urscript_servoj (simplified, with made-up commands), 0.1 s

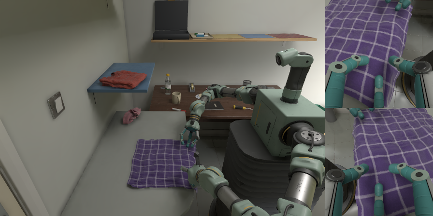R joints 59 59 -75 124 -114 46 -90, 443 -112 817, 27 72 -65, 78 -55 -29, 44, tips 0 -30 147, 26 15 147, -26 15 146. L joints 79 58 -100 123 -109 32 -82, 448 103 817, 26 -72 -65, -79 -54 29, 44, tips 0 30 147, 26 -15 147, -26 -15 146. Torso joints 264. Base. Camera 535 768 1543, 5 -88 -48, -100 -5 -2
right: servoj([1.0307, 1.0334, -1.3094, 2.1652, -1.9828, 0.7965, -1.5692])
right: rq_move(176)
right: set_thumb([0.000, -0.030, 0.147])
right: set_index([0.026, 0.015, 0.147])
right: set_middle([-0.026, 0.015, 0.146])
left: servoj([1.3725, 1.0101, -1.7446, 2.1445, -1.9081, 0.5529, -1.4333])
left: rq_move(177)
left: set_thumb([0.000, 0.030, 0.147])
left: set_index([0.026, -0.015, 0.147])
left: set_middle([-0.026, -0.015, 0.146])
set_torso([0.264])
set_base([0.000, 0.000, 0.0000])

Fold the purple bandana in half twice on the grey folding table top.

right: servoj([1.0339, 1.0476, -1.2995, 2.1729, -1.9586, 0.7927, -1.5733])
right: rq_move(157)
right: set_thumb([0.000, -0.036, 0.147])
right: set_index([0.031, 0.018, 0.147])
right: set_middle([-0.037, 0.019, 0.147])
left: servoj([1.3758, 1.0256, -1.7401, 2.1516, -1.8703, 0.5424, -1.4584])
left: rq_move(159)
left: set_thumb([0.000, 0.035, 0.147])
left: set_index([0.031, -0.018, 0.147])
left: set_middle([-0.037, -0.018, 0.147])
